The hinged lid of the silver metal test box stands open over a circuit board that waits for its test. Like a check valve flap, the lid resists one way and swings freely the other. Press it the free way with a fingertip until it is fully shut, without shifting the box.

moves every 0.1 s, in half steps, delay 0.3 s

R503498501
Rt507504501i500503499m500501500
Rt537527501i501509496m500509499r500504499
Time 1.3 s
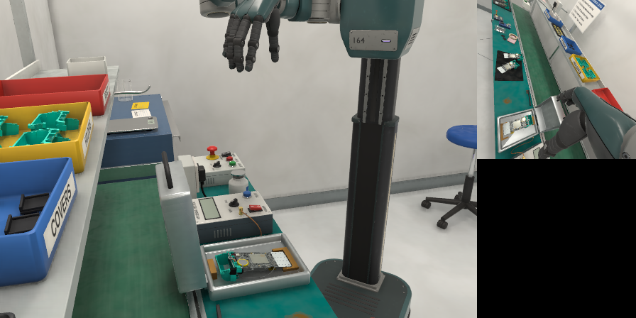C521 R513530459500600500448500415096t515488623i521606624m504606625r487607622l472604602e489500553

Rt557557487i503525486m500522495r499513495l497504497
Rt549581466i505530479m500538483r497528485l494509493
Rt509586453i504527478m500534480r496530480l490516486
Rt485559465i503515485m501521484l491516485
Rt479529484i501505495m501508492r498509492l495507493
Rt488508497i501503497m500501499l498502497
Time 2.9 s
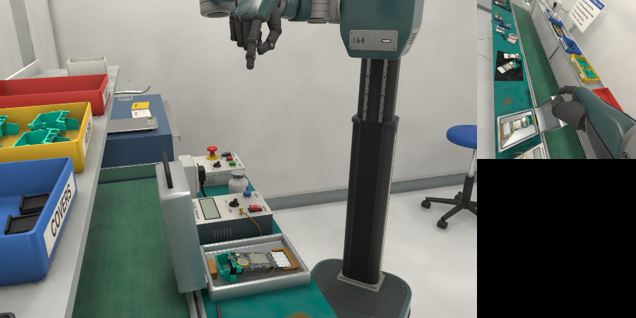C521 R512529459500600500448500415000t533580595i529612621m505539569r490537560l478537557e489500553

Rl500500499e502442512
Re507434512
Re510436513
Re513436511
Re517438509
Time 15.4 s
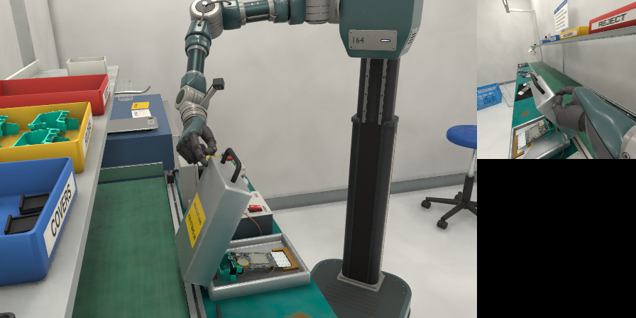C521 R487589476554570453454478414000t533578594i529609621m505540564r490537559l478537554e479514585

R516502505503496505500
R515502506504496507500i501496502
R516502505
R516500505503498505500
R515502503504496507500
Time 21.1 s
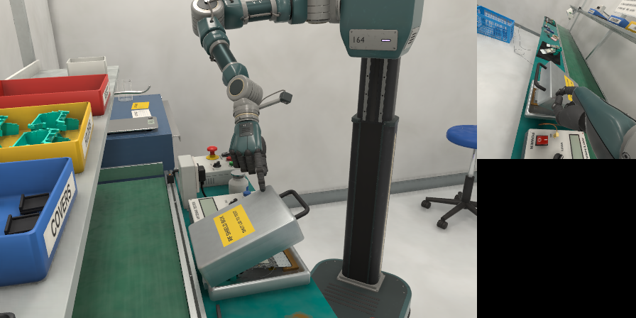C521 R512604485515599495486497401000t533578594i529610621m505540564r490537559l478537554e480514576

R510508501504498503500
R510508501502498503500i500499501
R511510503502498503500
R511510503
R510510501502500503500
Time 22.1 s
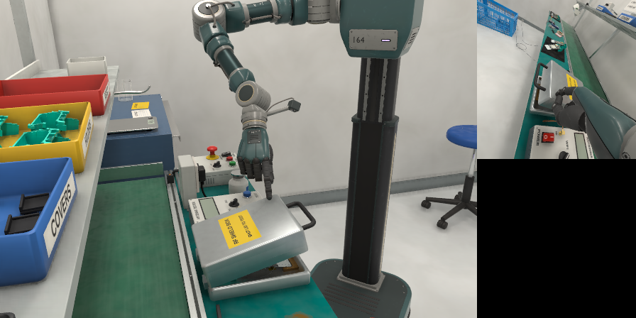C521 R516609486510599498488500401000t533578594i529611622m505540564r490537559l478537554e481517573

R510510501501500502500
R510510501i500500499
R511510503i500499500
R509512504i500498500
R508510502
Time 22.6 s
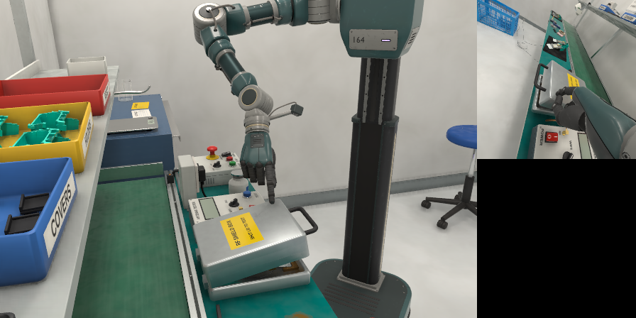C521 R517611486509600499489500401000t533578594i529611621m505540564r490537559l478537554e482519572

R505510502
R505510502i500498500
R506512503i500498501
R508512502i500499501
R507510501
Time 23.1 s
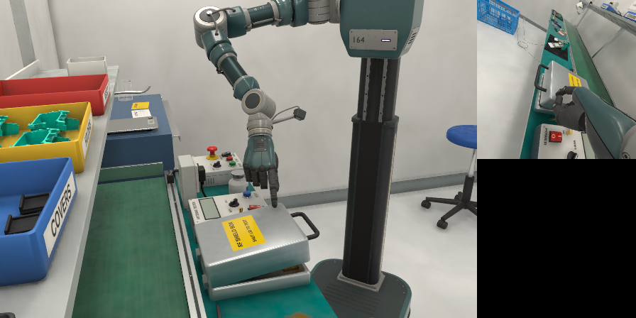C521 R519614486509600499489500401000t533578594i529609621m505540564r490537559l478537554e482522572

R505508502
R504506503i500501500
R504506503i500502499
R504504500
R504504500
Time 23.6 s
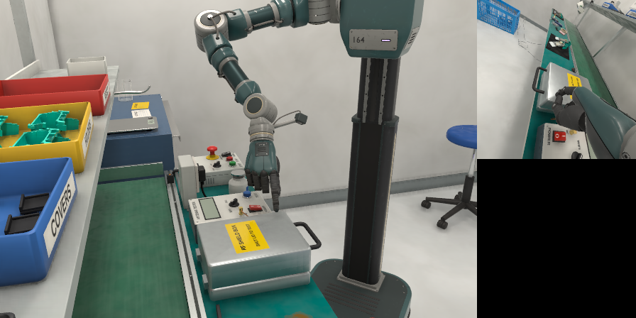C521 R520617487509600499489500401000t533578594i529608622m505540564r490537559l478537554e483524572

R504504500
R504504503
R505504502
R505506502
R505506502
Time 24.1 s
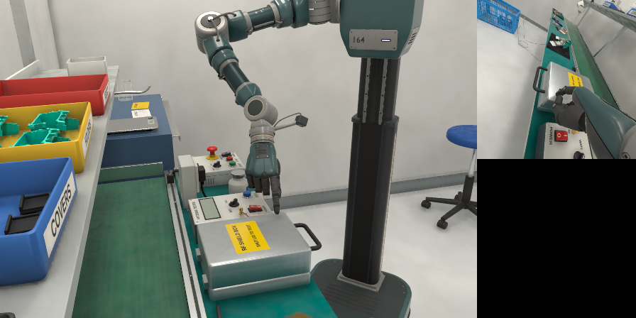C521 R520618487509600499489500401000t533578594i529610621m505540564r490537559l478537554e483525571

R504506500
R504504500
R505506502
R506506503
R505508502i501499501
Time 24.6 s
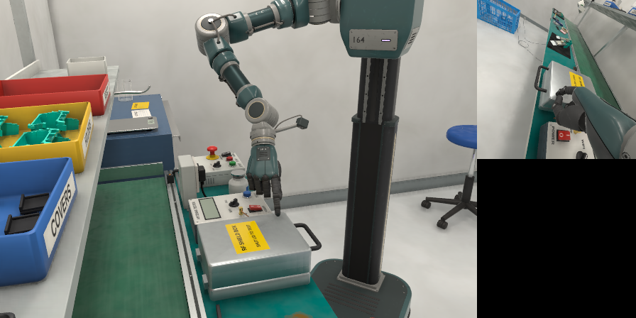C521 R521620487509600499489500401000t533578594i529610621m505540564r490537559l478537554e483526571

R505510502
R503500501500500500500
R501500502503500501500
hold
R503500501
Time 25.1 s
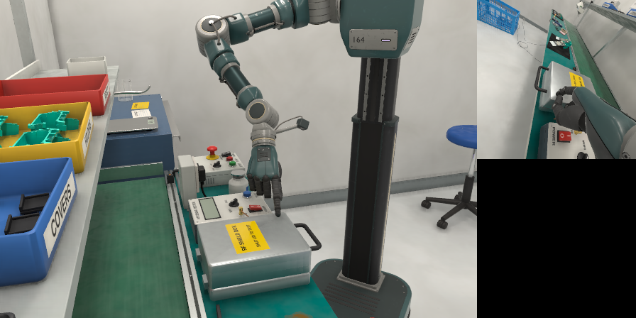C521 R521620487509600498489499401000t533578594i528611621m505540564r490537559l478537554e483527572

hold
hold
R504496503
R504490503503500501500
R503478501
R502466499
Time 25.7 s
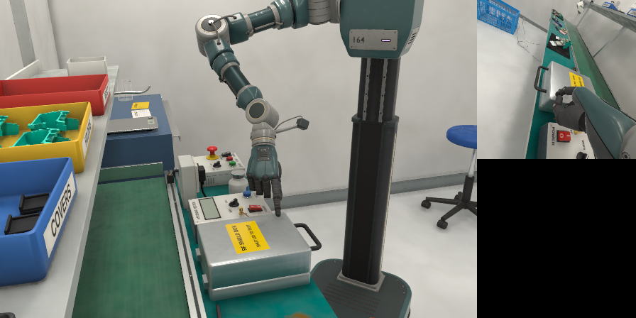C521 R521620487509600498489499401000t533578594i529610622m505540564r490537559l478537554e483527572

R501454502
R503448505i500501500
R503444505
R504442507
R503438510
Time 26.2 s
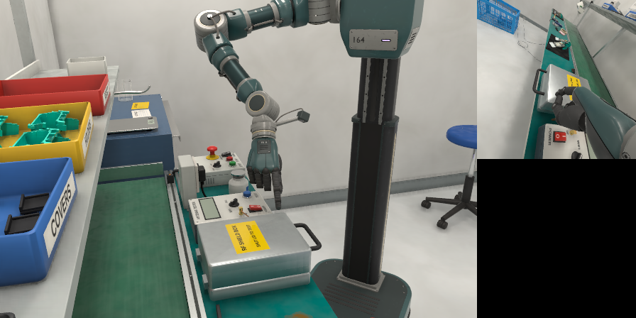C521 R521612487508600499489500401000t533578594i529609622m505540564r490537559l478537554e482521573

R504436511
R504438516e493454520
R507442517
R507446517
R509452516
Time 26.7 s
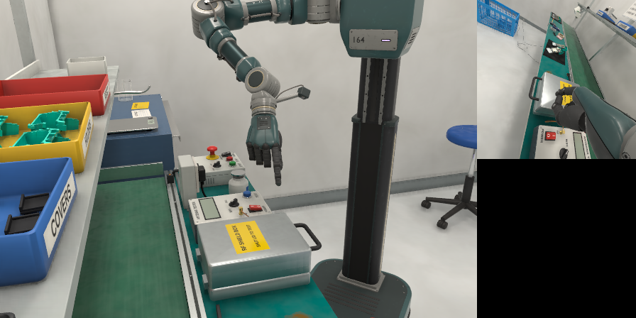C521 R521597489508600499489500401000t533578594i529610622m505540564r490537559l478537554e480511578

R508458514
R507464512
R506474510
R504482507
hold
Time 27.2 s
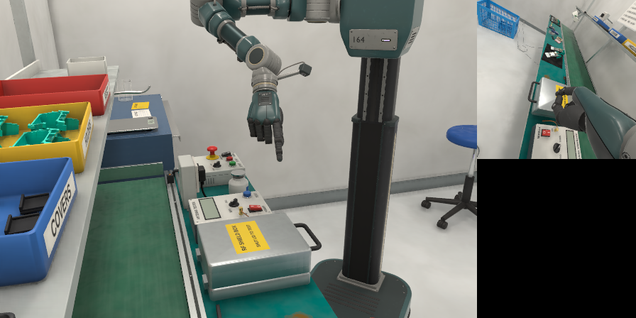C521 R522585493508600499489500401000t533578594i529610622m505540564r490537559l478537554e479504583

hold
hold
hold
hold
hold
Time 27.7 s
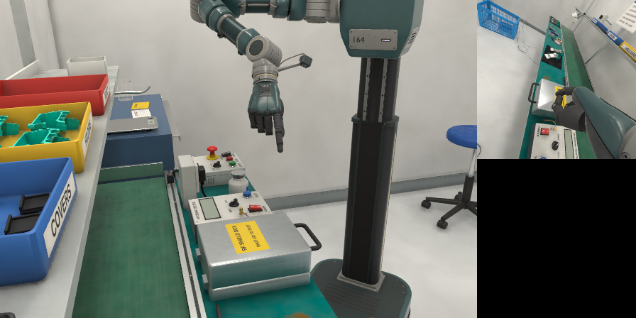C521 R522582494508600500489500401000t533578594i529610622m505540564r490537559l478537554e479503584

hold
hold
hold
hold
hold
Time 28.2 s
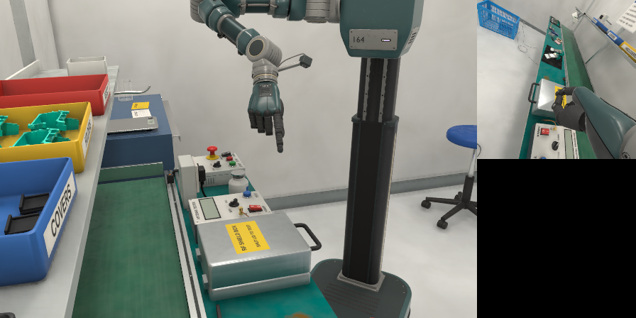C521 R522582494508600500489500401000t533578594i529610622m505540564r490537559l478537554e479503584

R503500501
hold
hold
hold
hold
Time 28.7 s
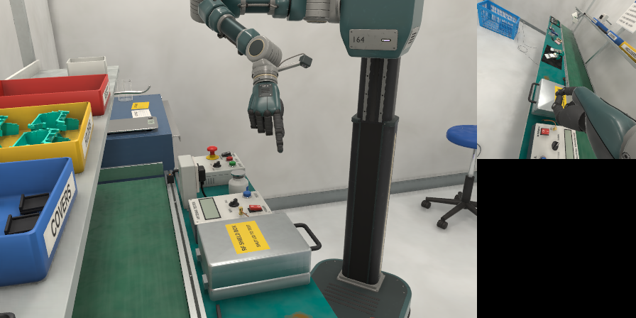C521 R522582494508600500489500401000t533578594i529610622m505540564r490537559l478537554e479503584

hold
hold
hold
hold
hold
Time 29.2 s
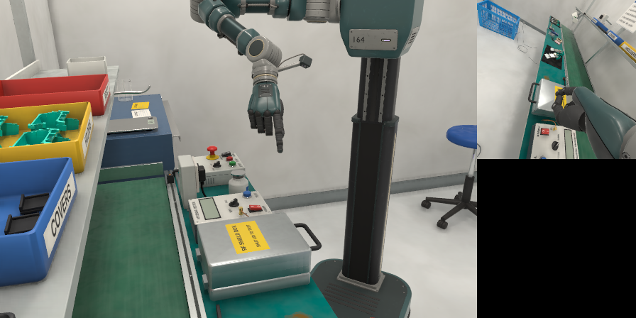C521 R522582494508600500489500401000t533578594i529610622m505540564r490537559l478537554e479503584

hold
hold
hold
hold
hold
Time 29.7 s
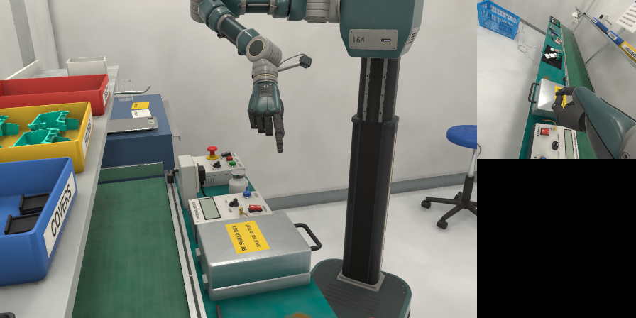C521 R522582494508600500489500401000t533578594i529610622m505540564r490537559l478537554e479503584

done
